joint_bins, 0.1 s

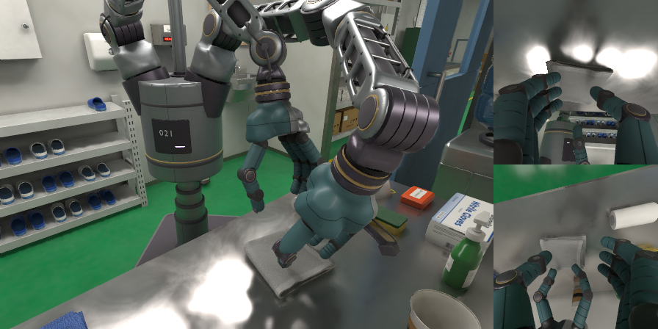R joints -44 68 6 86 -43 34 -43, 569 422 124, 20 14 -97, -56 83 0, 113, tips 0 -72 232, 37 69 235, 0 70 235, -37 69 235. L joints 42 70 43 53 -50 88 132, 706 464 74, -32 -24 -92, 69 -73 -5, 66, tips 0 49 232, 37 -46 235, 0 -46 235, -37 -46 235. Torso joints 220. Camera 1198 378 493, -91 -7 -42, -8 100 1

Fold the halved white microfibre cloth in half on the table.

128 128 128 128 128 128 128 145 128 128 128 128 128 128 128 128 128 128 128 128 126 127 126 132 126 124 136 78 128 128 128 128 128 128 128 128 128 128 128 128 128
